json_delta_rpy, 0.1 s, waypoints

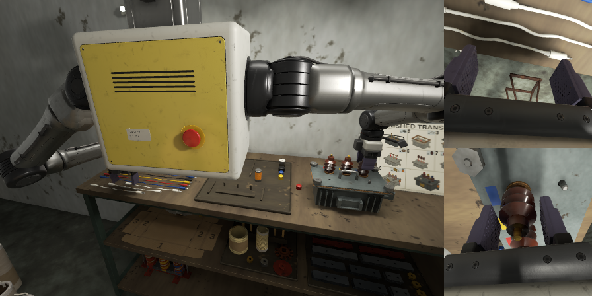R 432 -565 163, 0 -1 -100, -100 2 0, 52. L 311 441 61, 0 0 -100, 0 -100 0, 94. Base. Camera -451 -207 573, 90 22 -38, 22 -97 -4

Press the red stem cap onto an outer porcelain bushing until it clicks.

{"right": {"position": {"x": 3.4, "y": 22.9, "z": 50.0}, "rotation": {"roll": 0.7, "pitch": 0.1, "yaw": 0.0}}, "left": {"position": {"x": 0.0, "y": -0.3, "z": -0.1}}}
